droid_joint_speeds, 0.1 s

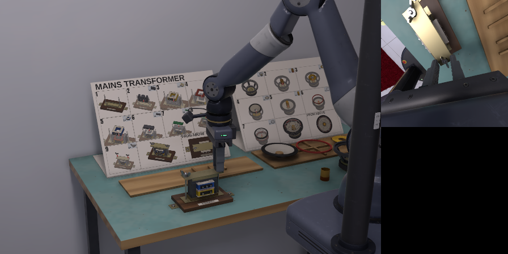R joints -32 35 97 0 47 136, 410 219 100, 0 0 -100, 97 -24 0, 26. Torso joints 505. Base. Camera -784 857 689, 86 -40 -33, -42 -91 0

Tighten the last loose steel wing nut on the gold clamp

[0.03, -0.06, -0.03, 0.05, 0.09, -0.19, 0.76, 0.000, 0.000, 0.000, 0.00]
